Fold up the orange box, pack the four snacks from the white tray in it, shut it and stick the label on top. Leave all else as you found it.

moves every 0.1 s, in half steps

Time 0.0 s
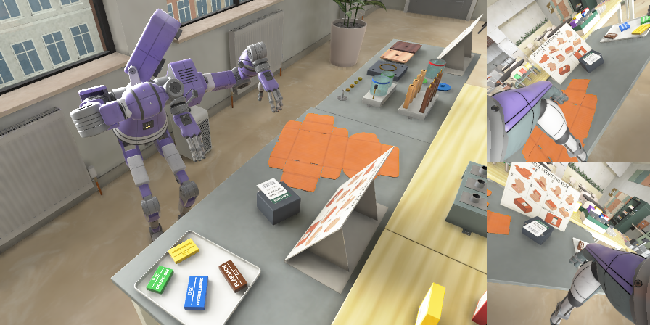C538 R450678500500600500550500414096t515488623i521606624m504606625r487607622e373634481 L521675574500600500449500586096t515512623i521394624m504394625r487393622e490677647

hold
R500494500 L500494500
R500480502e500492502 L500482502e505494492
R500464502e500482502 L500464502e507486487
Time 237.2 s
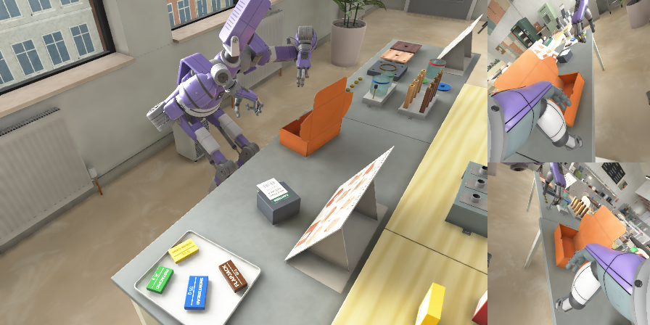C538 R499679562500600500597500525064t515507624i523586626m507586625r490540566e414668541 L565679638500600500510500599065t515493625i523413625m506413625r490460566e576675720

hold
hold
hold
B501498499
B502495497
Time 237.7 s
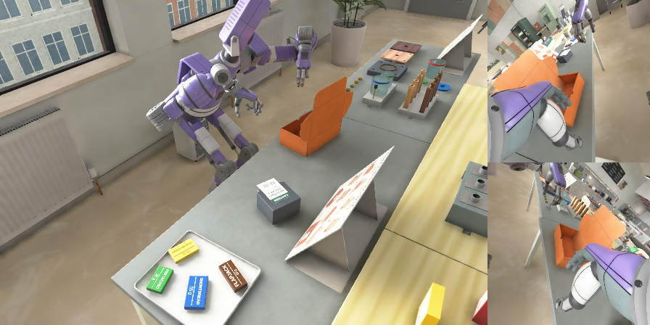C538 R499679562500600500597500524064t515507624i524586626m507586625r490540566e414667541 L565679637500600500510500599065t515493625i523413625m506413625r490460566e576675719

B503491494
B504488493
B505485491
B506483489
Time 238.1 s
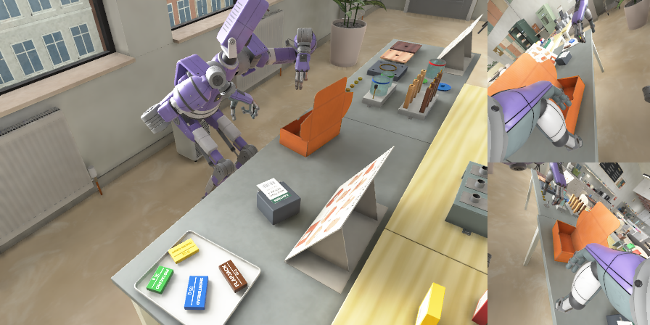C538 R494679556500600500598500522064t515507624i523586626m507586625r490540566e409667537 L562679629500600500513500599065t515493625i523413625m506413625r490460566e575675712

B507479487
B508477486
B509474485
B510472483
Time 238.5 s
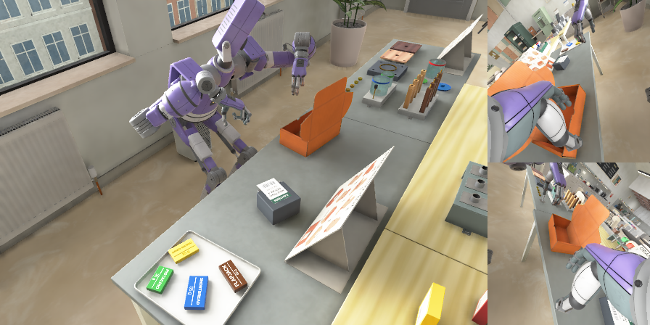C538 R485679544500600500598500518064t515507624i523586626m507586625r490540566e400667529 L556679614500600500517500599065t515493625i523413625m506413625r490460566e573675698

B511470481
B511468480
B512466480
B512465479
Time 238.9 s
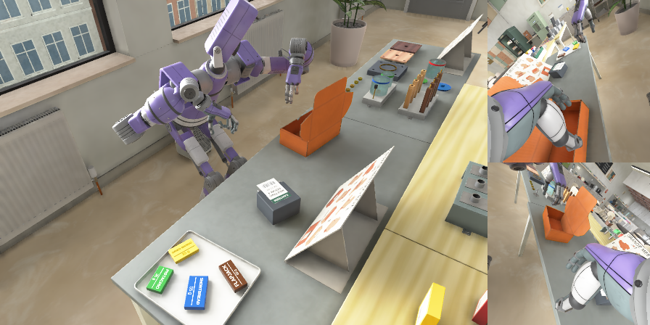C538 R472679528500600500599500512064t515507624i524586626m507586625r490540566e386667519 L547679595500600500523500597065t515493625i523413625m506413625r490460566e569675677

B513463477
B513462477
B513461477
B513460476
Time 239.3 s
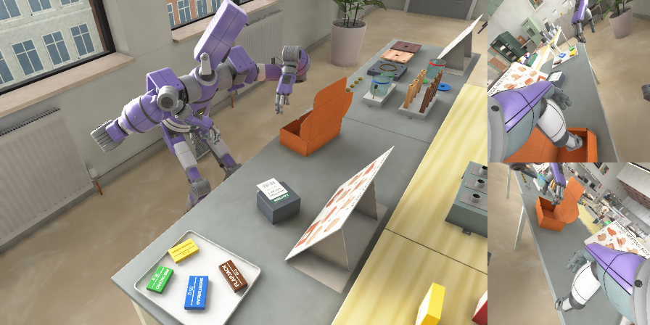C538 R458679513500600500600500506064t515507624i523586626m507586625r490540566e370667509 L536679575500600500529500596065t515493625i523413625m506413625r490460566e563675653

B514460475
B514461476
B514461476
B513460476
